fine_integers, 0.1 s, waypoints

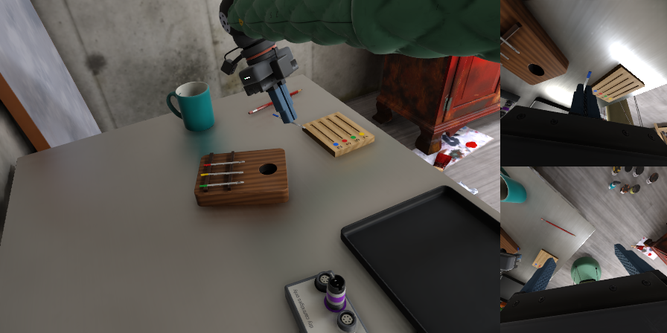R 896 -165 1145, 0 0 -100, 0 -100 0, 110. L 856 148 943, -38 18 -91, -45 -89 1, 3. Camera 744 758 1314, 25 -74 -62, -97 -24 -11
89614,-16477,114505,31401,-2,-33,11000,85575,14772,94258,-29009,7031,6484,287

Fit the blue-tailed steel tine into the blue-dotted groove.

89618,-16556,114536,31398,-4,-14,11000,80460,10435,93258,-27394,10850,5521,0
